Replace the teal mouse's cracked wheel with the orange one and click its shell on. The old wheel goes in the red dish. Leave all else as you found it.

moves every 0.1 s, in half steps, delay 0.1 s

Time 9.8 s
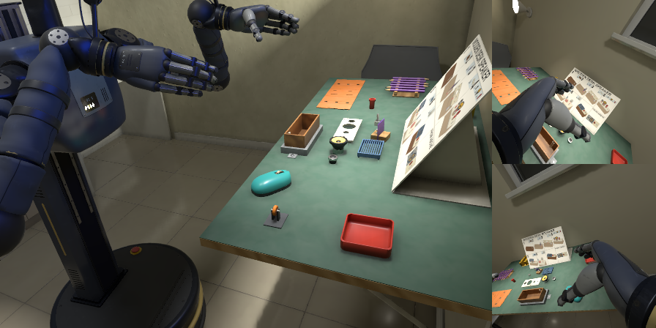C528 R469537425562552559574488433096t515488623i521606624m504606625r487607622l472604602e397568357 L517532492555539426417517447096t515512623i521394624m504394625r487393622l472396602e467579567

hold
B501500495
B502500482
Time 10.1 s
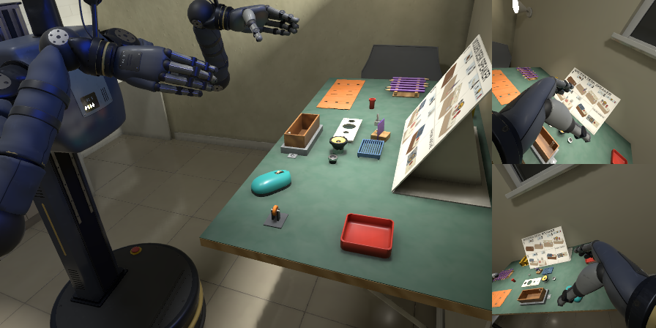C528 R469537425562552559574488433096t515488623i521606624m504606625r487607622l472604602e397568357 L517532492555539426417517447096t515512623i521394624m504394625r487393622l472396602e467579567

B504500464
R498500495 L500500496 B506500449
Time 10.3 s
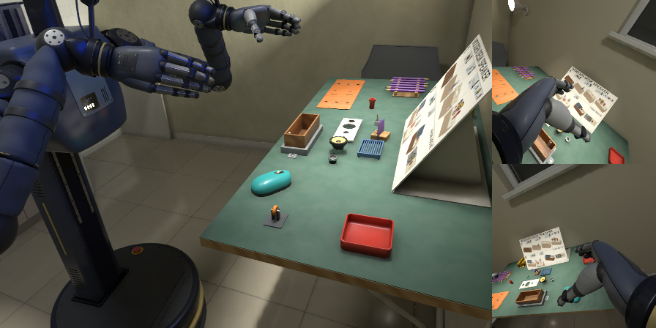C528 R468537422564552557571488431096t515488623i521606624m504606625r487607622l472604602e395568356 L517532487553539424415517449096t515512623i521394624m504394625r487393622l472396602e469579565

L499500493 B508500440
B508500436
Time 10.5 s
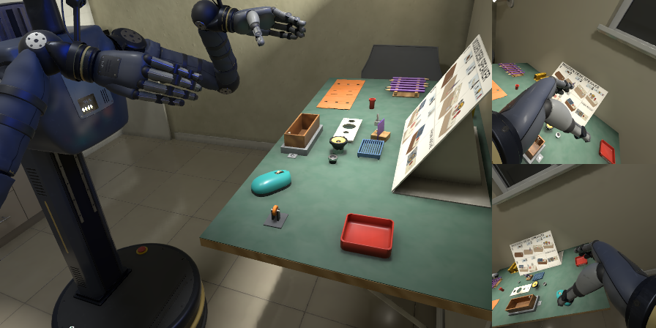C528 R463537412569552551565488425096t515488623i521606624m504606625r487607622l472604602e386568354 L518532474546539420411517457096t515512623i521394624m504394625r487393622l472396602e476579556

B508500436
B507500443
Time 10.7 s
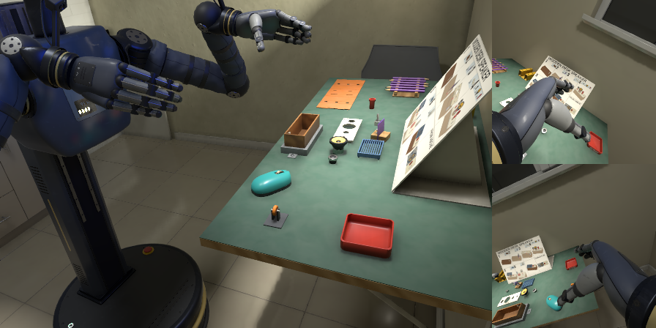C528 R457537402573552544557488419096t515488623i521606624m504606625r487607622l472604602e374568352 L518532457538539416407517466096t515512623i521394624m504394625r487393622l472396602e484579544

B506500454
B504500470
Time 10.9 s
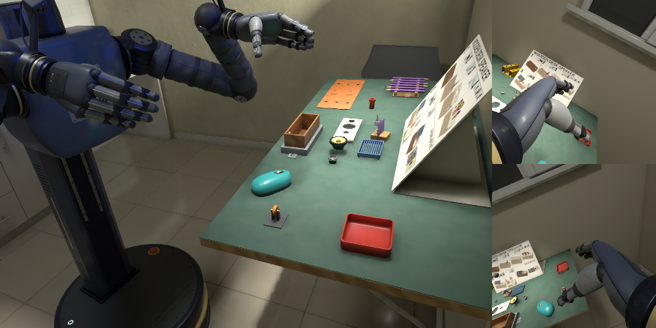C528 R451537394577552538550488414096t515488623i521606624m504606625r487607622l472604602e363568351 L516532444531539413405517474096t515512623i521394624m504394625r487393622l472396602e490579533

R501500503 B502500487
R502500505 L501500507
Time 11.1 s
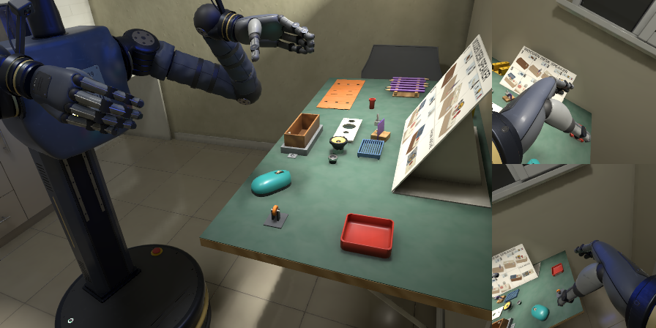C528 R448537391578552535547488412096t515488623i521606624m504606625r487607622l472604602e357568351 L515532438527539412404517478096t515512623i521394624m504394625r487393622l472396602e493579526

hold
hold
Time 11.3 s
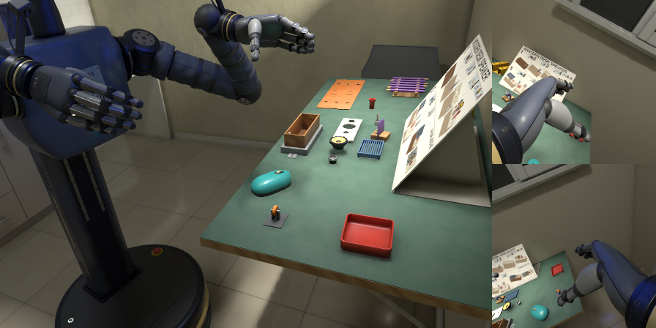C528 R448537391578552535547488412096t515488623i521606624m504606625r487607622l472604602e357568351 L515532439527539412404517478096t515512623i521394624m504394625r487393622l472396602e494579525

hold
hold
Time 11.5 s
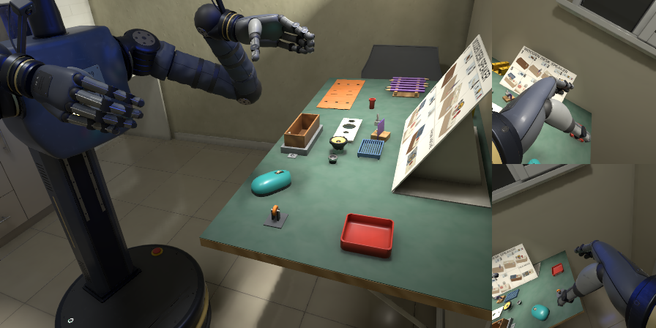C528 R448537392578552535547488413096t515488623i521606624m504606625r487607622l472604602e357568351 L515532439527539412404517477096t515512623i521394624m504394625r487393622l472396602e494579526

hold
hold
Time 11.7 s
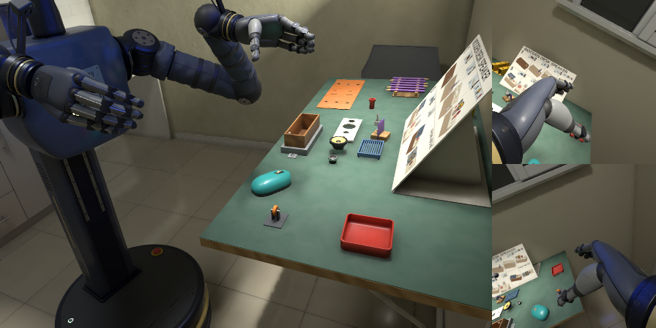C528 R448537391578552535547488413096t515488623i521606624m504606625r487607622l472604602e357568351 L515532439527539412404517477096t515512623i521394624m504394625r487393622l472396602e493579526

hold
Ri501500500r500494501l500499500
Ri502500500m501500500r500467498l502482507
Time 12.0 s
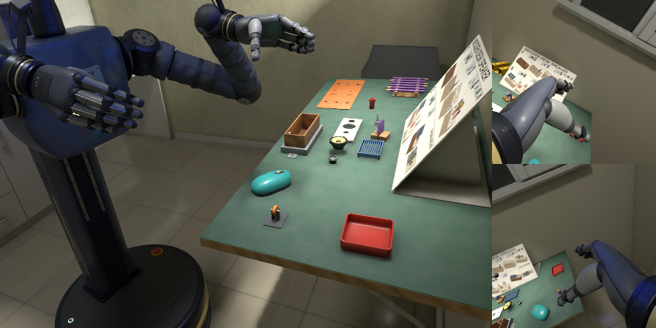C528 R448537392578552535547488413096t515488623i521606624m504606625r487607622l472604602e357568351 L515532439527539412404517477096t515512623i521394624m504394625r487393622l472396602e493579526

Rm502500500r502439474l505451500
Ri502500500m502500500r502446453l507438474
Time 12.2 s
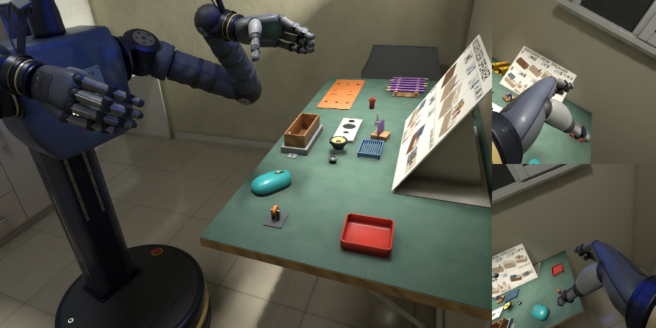C528 R448537391578552535547488413096t515488623i522605624m504606625r487594623l472599605e357568351 L515532439527539412404517477096t515512623i521394624m504394625r487393622l472396602e493579526

Rr504472453l505458452
Rl503486463
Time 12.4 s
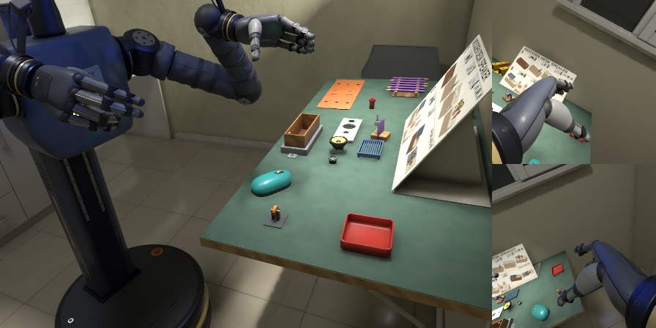C528 R448537392578552535547488413096t515488623i523605624m506606625r489546596l476552600e357568351 L515532439527539412404517477096t515512623i521394624m504394625r487393622l472396602e493579526

Rl500502483
Rl500501496
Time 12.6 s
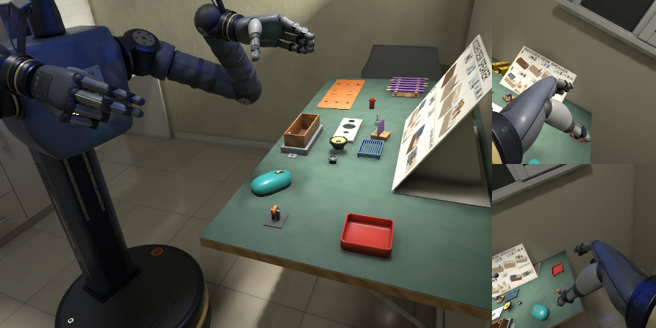C528 R448537391578552535547488413096t515488623i524605624m506606625r490540572l478538565e357568351 L515532439527539412404517477096t515512623i521394624m504394625r487393622l472396602e493579526

Rr500500498l500501497
Rr500501496l501500498 Li498500500m500512501r500507501l500501500
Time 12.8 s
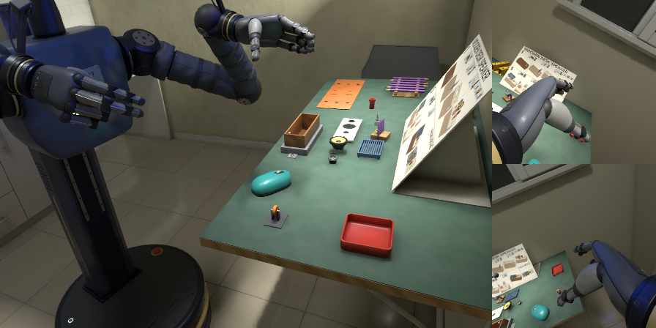C528 R448537391578552535547488413096t515488623i524605624m506606625r490539570l478539562e357568351 L515532439527539412404517477096t515512623i521394624m504394625r487393622l472396602e493579526

Li496500500m500543488r500533498l502518507
Li495500500m501558464r502561474l505549500
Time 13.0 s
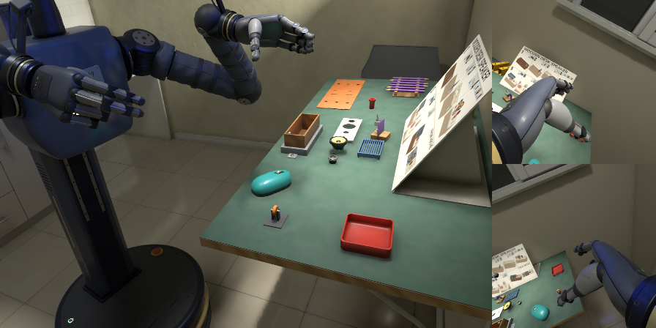C528 R448537391578552535547488413096t515488623i524605624m506606625r490540567l479539560e357568351 L515532439527539412404517477096t515512623i520394624m504403626r487399622l472397603e493579526

Lm502542455r502553453l507562474
Li498500500m502518467r504528453l505541454
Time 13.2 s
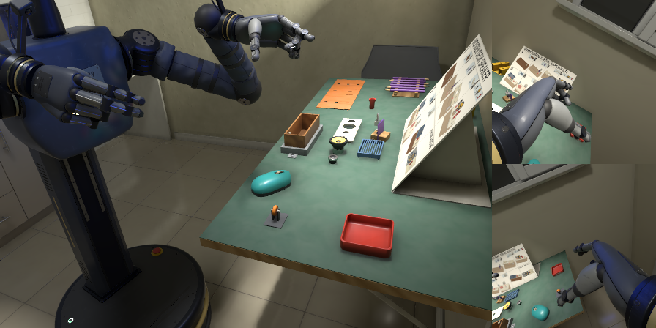C528 R448537391578552535547488413096t515488623i524605624m506606625r490540566l479539560e357568351 L515532439527539412404517477076t515512623i517395624m505448601r487446607l474434607e493579526

Lm501504486r502506474l503514463
Lm500502493r500501492
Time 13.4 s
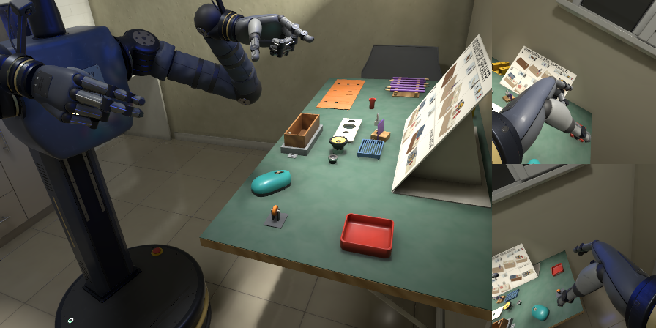C528 R448537391578552535547488413096t515488623i524605624m506606625r490540566l479539560e357568351 L515532439527539412404517477072t515512623i516395624m506456580r490460574l478462571e493579526

Lr500500495l501499493
R504502502t500507501i500490501m500492500 L502502496500502496500t500493501i500507501m500500497
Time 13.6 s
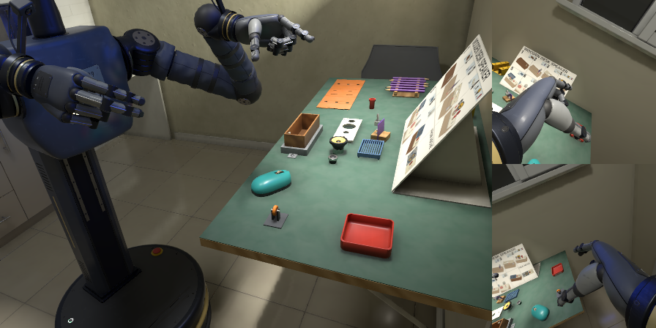C528 R448537391578552535547488413096t515488623i524605624m506606625r490540566l479539560e357568351 L515532439527539412404517477072t515512623i515395624m506457576r490460570l479462564e493579526

R508506506500496504500t500512501i500485501m500488500 L506510492502504487500t500488501i500511501
R520514514504492511500t500512501i500487500m500488500 L515520483504508475500t500487501i500513501l500500499
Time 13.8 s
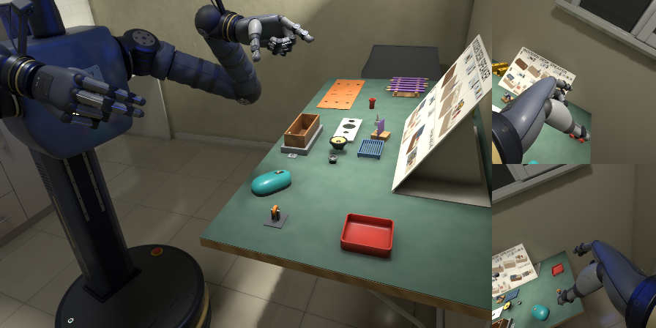C528 R448538392578552535547488413093t515492624i524598626m506601625r490540566l479539560e358569351 L515533438528538412404519478065t515508624i515400625m506457575r490460567l479461560e493580526

R533524523505490516500t500511500i500496500m500489500 L523530473505514460500t500488500i500514500
R545534532505488521500t500506500i500497500m500495500 L525540472508520448500t500487500i500513500
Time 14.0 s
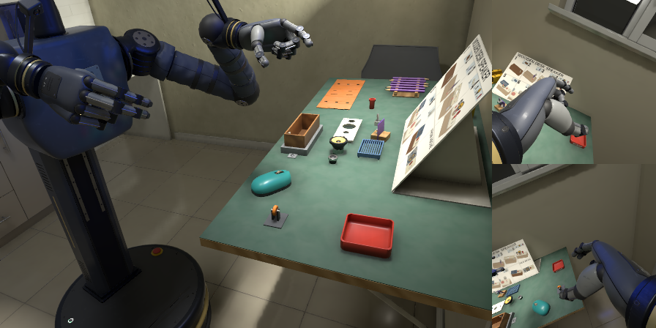C528 R451540394574555539551492414077t515500624i524590625m506594625r490540566l479539560e360568351 L517535436529537411406531483052t515499624i515408625m506456574r490460566l479461560e492582529

R553538538506486523500t500502500i500499500m501500500 L524548479512524446500t500487500i500513500
R552542542505488525500t500508500i500494500m500497500r500500499l500500499 L520548488512528446500t500488500i500512500e475500579
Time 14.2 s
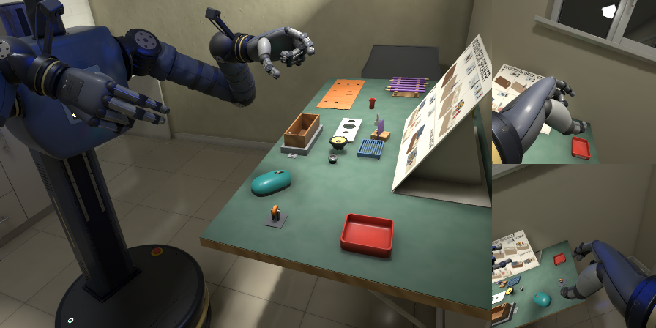C528 R456544398567560543555498417070t515504624i524589625m506590625r490540566l479539560e366569352 L520540433529535411414550492039t515491624i515417625m506456574r490460566l479461560e489585536

R550546543503492524500t500502500i500499500m500497500r500499500 L514546494515532449500t500490500i500511500
R548548542503494526500t500508500i500496500m500496500r500500499 L509544500517536453500t500491500i500505500
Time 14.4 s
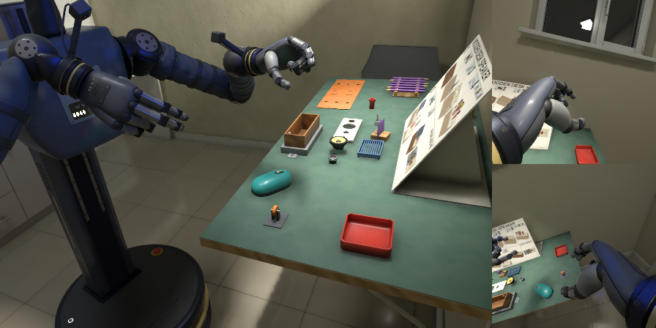C528 R461549403559565547559505419065t515508624i524587625m506589625r490540566l479539559e374569354 L522545431526534409425566504028t515484624i515425625m506456574r490460566l479461560e486585545

R546550541500498527500t500498500i500501500m500499500r500500501 L507542504519540454500t500499500i500503500
R544550542497500528500t500497500l500500501 L506542505522542457500t501483496i502520495m500500498r500499498l500500498
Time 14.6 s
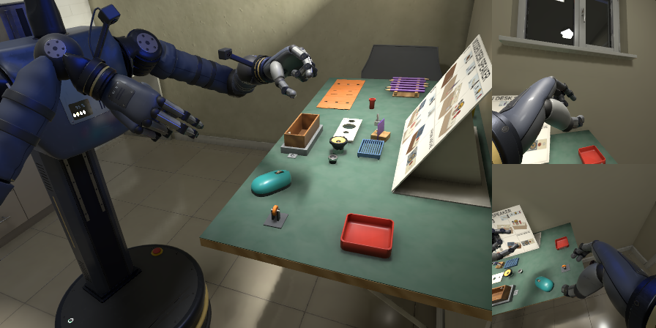C528 R466555407551571549560512421061t515510624i524586625m506587625r490540565l479539559e382569357 L522550431519537409440578518021t515479624i516428625m506457574r490460566l479461560e485582552

R544552542496502529500m500501500 L504540509522544462500t500498500i500503500m500499500r500500499l500501500
R544554542494504530500e568474534 L503538513523546464500t501482496i501515496m500500498r500500498l500500499
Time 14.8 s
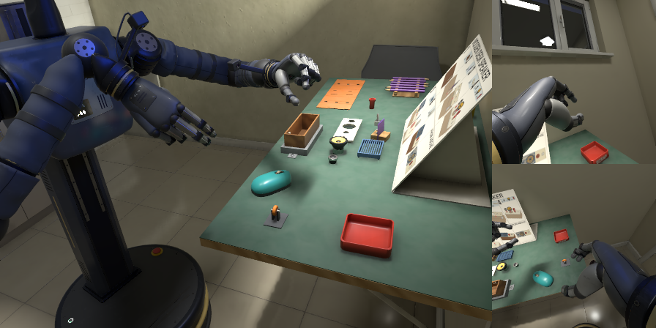C528 R471561412543576548558517420065t515507624i524587625m506587625r490540566l479539560e389568360 L523555432511542410457584534009t516472623i516439623m506457573r490460565l479461559e486575557

R541554543490508529500e561452526 L502538514523548467500t499506501i498490502m500500501r500500501l500500501
R544552542486510527500e562440529 L501538516524548470500
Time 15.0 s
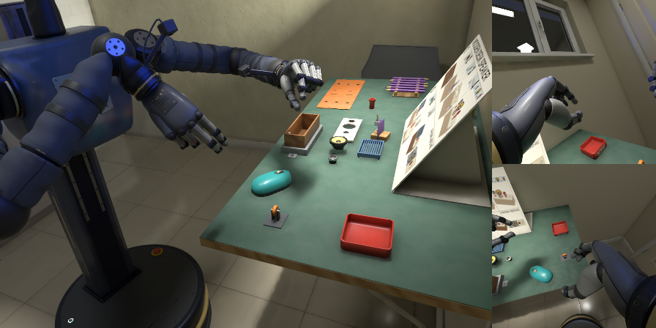C528 R476567417535582545554522419066t515506624i524587625m506588625r490540567l479539560e397566364 L522560433501549413475585547003t516467622i516442623m506456573r490460565l479461559e488565560

R546550541484512523500e562438536 L496540516526548471500t499510502i499489502
R547548544482510518500e561442544 L496540516525550472500
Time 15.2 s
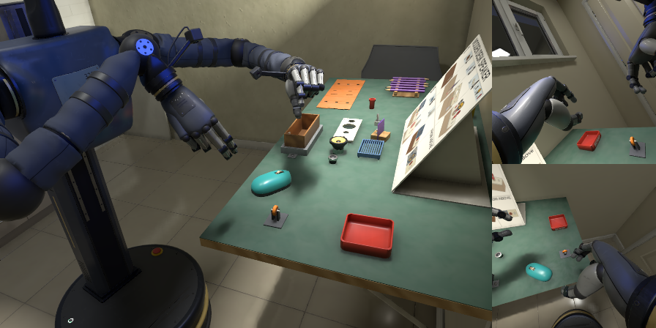C528 R480573421528588539548522415066t515506624i524587625m506588625r490540567l479539560e404559367 L522565435492557418495582558015t515474624i515432625m506456574r490460566l479461559e490558559

R549546545480508512500e560440553 L494540517525554477500
R552544544481506506500e556444558 L493540519524556479500
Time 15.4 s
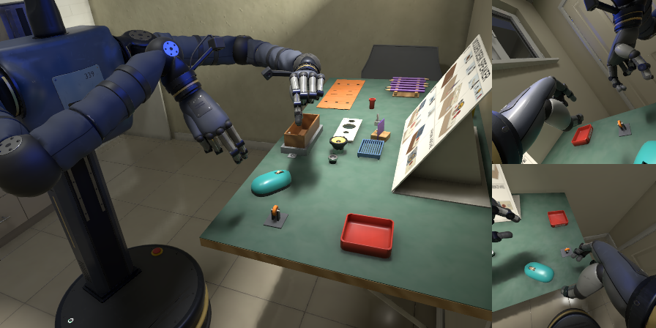C528 R485579426524592531544519412066t515506624i524587625m506588625r490540567l479539560e411553372 L521569438483566426514575564018t515476624i515430625m506456574r490460566l479461559e493556555

R553540545482502500500 L492542521522556480500
R550538543484496496500 L491544522520558483500
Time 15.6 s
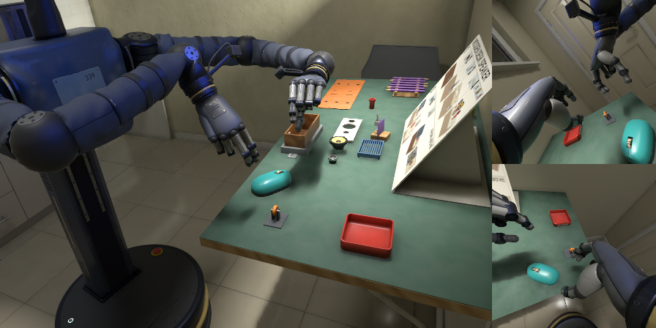C528 R491584431523594524542513410066t515506624i524587625m506588625r490540567l479539560e417546378 L520575440475573437534568565018t515477624i515430625m506456574r490460566l479461560e496555549

R541542539488494494500 L488548523521558486500
R529540531490494493500 L488550519519556489500
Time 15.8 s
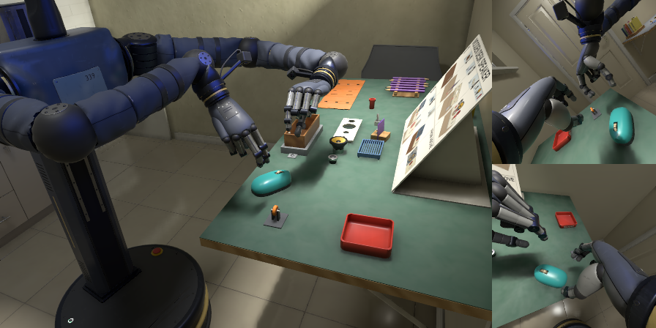C528 R497588435523595519544507410066t515506624i524587625m506588625r490540567l479539560e422546385 L519580443467579449552560561018t515477624i515430625m506456574r490460566l479461560e499555541

R520532522494494495500 L490546515514552494500
R512524515496496495500 L492538512513542497500
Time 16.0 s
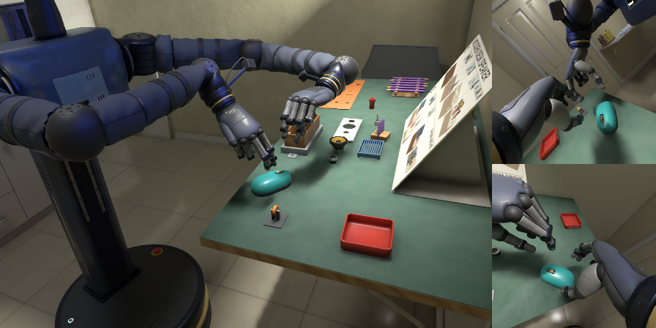C528 R500593438525595516546503411066t515506624i524587625m506588625r490540567l479539560e424548390 L518586446461584462565555552018t515477624i515430625m506456574r490460566l479461560e501555532

R509516509497498496500 L492526507509530500500
R504508506499498497500 L494514504504518500500
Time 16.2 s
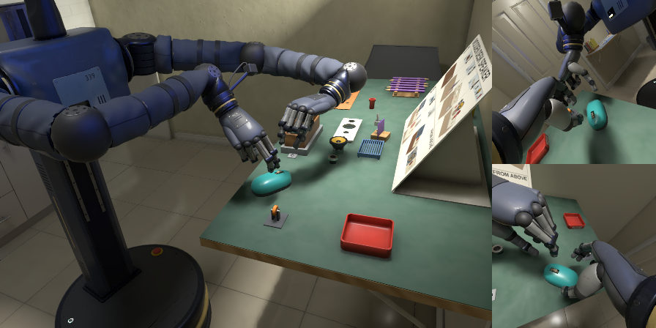C528 R501595440526595515547501412066t515506624i524587625m506588625r490540567l479539560e425550392 L517590448456585472573552545018t515477624i515430625m506456574r490460566l479461560e501555523

R501504503 L496508503503508499500
hold
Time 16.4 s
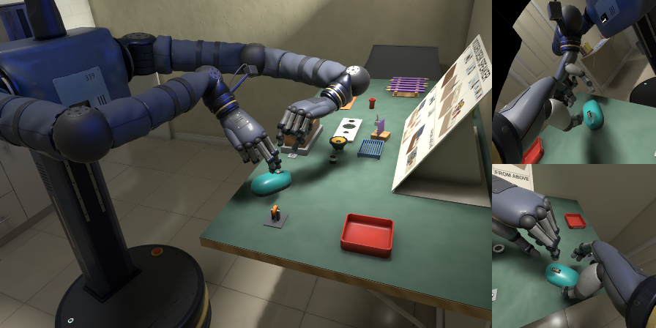C528 R502596440527595515548500412066t515506624i524587625m506588625r490540567l479539560e426550392 L517591448455586475575552542018t515477624i515430625m506456574r490460566l479461560e501556519

L500500500500502500500
hold
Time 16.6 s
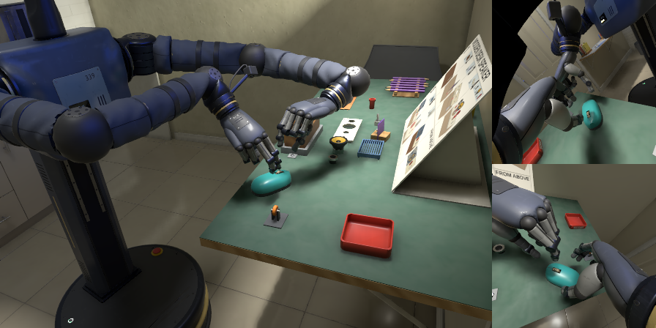C528 R502596440527595515548500412066t515506624i524587625m506588625r490540567l479539560e425551392 L517591448455586476575551541018t515477624i515430625m506456574r490460566l479461560e501556518

hold
hold
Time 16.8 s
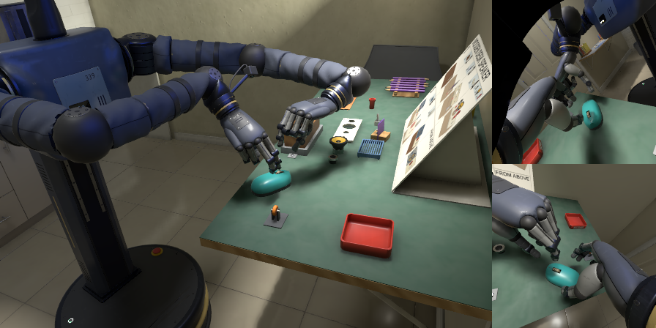C528 R502596440527595515548500412066t515506624i524587625m506588625r490540567l479539560e425551392 L517591448455586476575551541018t515477624i515430625m506456574r490460566l479461560e501556518

R510512503 L498504499
R518530505 L497510496
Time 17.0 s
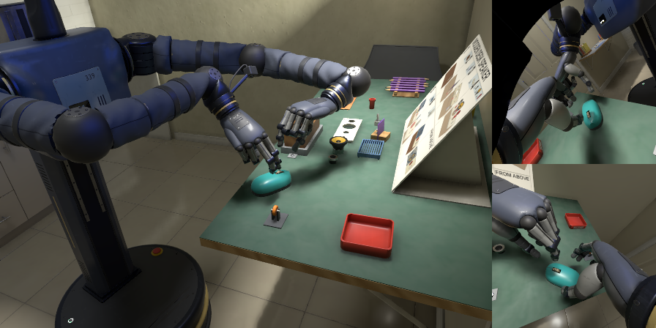C528 R502596440527595515548500412066t515506624i524587625m506588625r490540567l479539560e425551392 L517591448455586476575551541018t515477624i515430625m506456574r490460566l479461560e501556518

R523550507 L496520495500498500500
R526560511t500504500i500496500m500496500 L496526494
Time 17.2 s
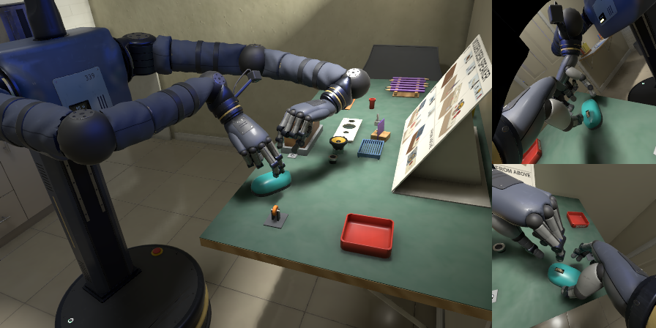C528 R504600441527595515548500412066t515506624i524587625m506588625r490540567l479539560e426552394 L516593448455586476575551541018t515477624i515430625m506456574r490460566l479461560e501556518

R520550510t500505500i500495500m500495500 L496532494
R511532505498498499500t500505500i500495500m500495500e498534513 L496534495
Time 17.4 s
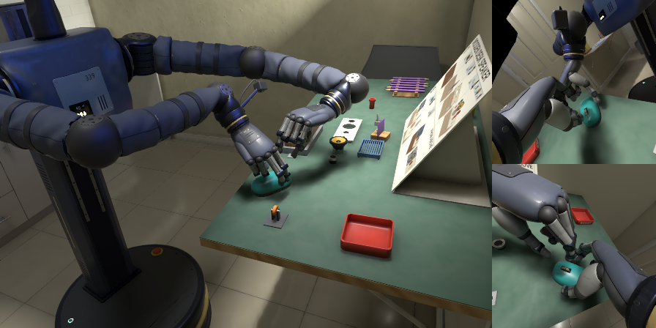C528 R507607442527595515548500412062t515508624i524585625m506586625r490540567l479539560e427556397 L516596447455586475575551541018t515477624i515430625m506456574r490460566l479461560e501558518

R504518502t500504500i500495500m500495500e496530507 L496528498
Rt500504500i500495500m500495500 L497522496
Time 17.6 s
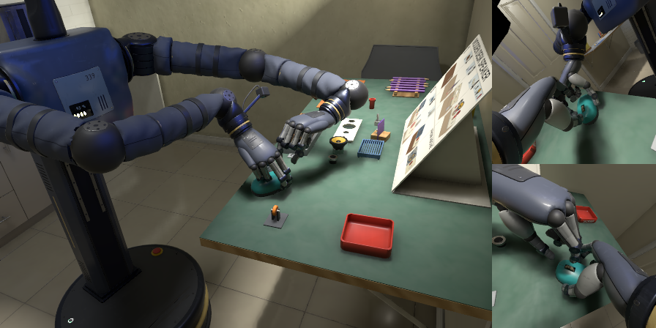C528 R508610442527595515549500413056t515511624i524582625m506583625r490540567l479539560e427560399 L516600447455586475575551541018t515477624i515430625m506456574r490460566l479461560e501559517

R500502500t500504500i500495500m500498500 L498516499
Rt500501500i500499500 L500512500
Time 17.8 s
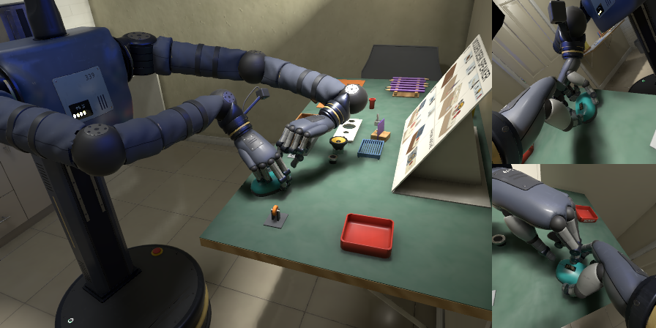C528 R508610442527595514548500413053t515512624i524579626m506581626r490540567l479539560e427561399 L515602446455586475575552541018t515477624i515430625m506456574r490460566l479461560e500560516

Rt501519498i499492499m500491498r500500498l500500498 L500508500
Rt503538491i498482497m499482495r500500497 L500506500
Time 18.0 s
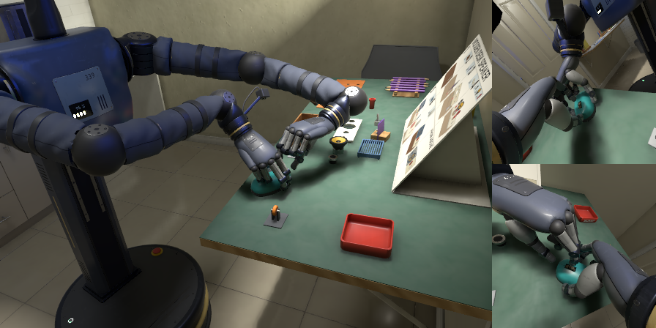C528 R508611442527595514548500413053t515512625i524579626m506581625r490540567l478539560e427561399 L515603447455586475575552541018t515477624i515430625m506456574r490460566l479461560e500561516

Rt505550482i497475494m499475492r500500497l501500497 L500502500
Rr500500497
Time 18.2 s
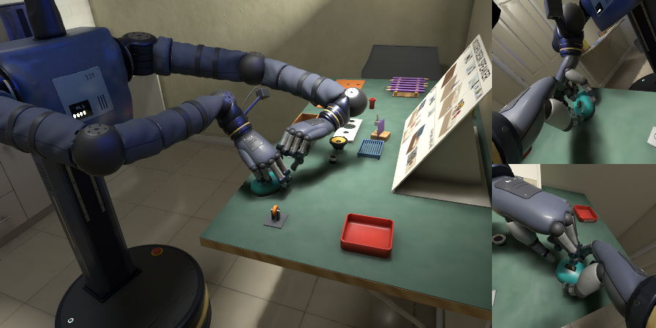C528 R508611442527595514549500413050t515514625i524578625m506580625r490540564l478539558e427561399 L515604447455586475575551541018t515477624i515430625m506456574r490460566l479461560e500561515

Rt505550480i498473493m499473491r500500497l501501497
Rr500500497
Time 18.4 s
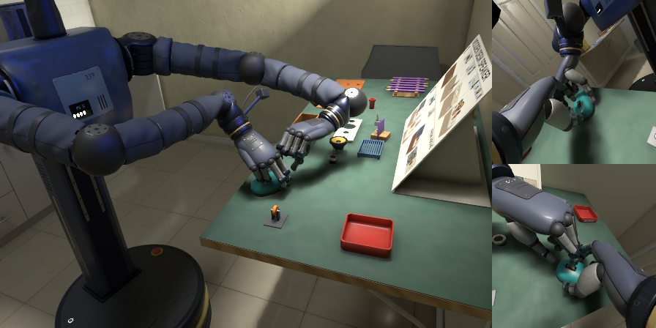C528 R508610442527595514549500413049t516515625i523578625m506580625r490540563l479539557e427561399 L515604447455586475575551541018t515477624i515430625m506456574r490460566l479461560e500561515

Rt504549480m500473491r500500497l500500498
Rr500500497l500500498
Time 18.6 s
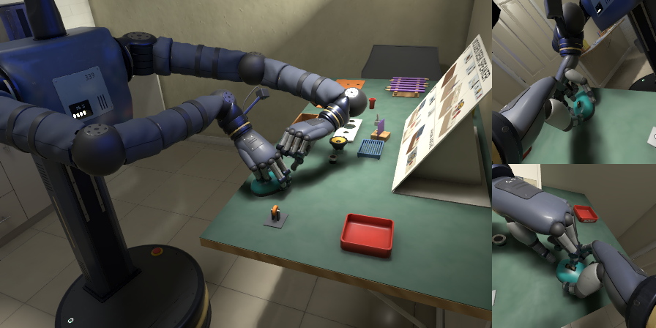C528 R508610442527595514549500413049t516515625i524578625m505580625r490540561l479540555e427561399 L515604447455586475575551541018t515477624i515430625m506456574r490460566l479461560e500561515

hold
Rr500501498l500501498
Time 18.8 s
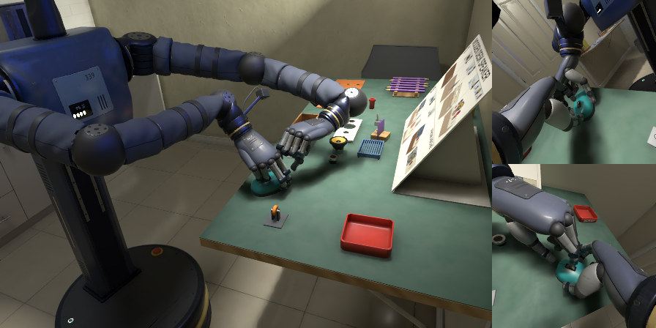C528 R508611442527595514548500413049t516515624i525578625m507580625r490540559l479540553e427561399 L515603447455586475575551541018t515477624i515430625m506456574r490460566l479461560e500561515

hold
L500504500
Rr500501499l500501499 L500510500
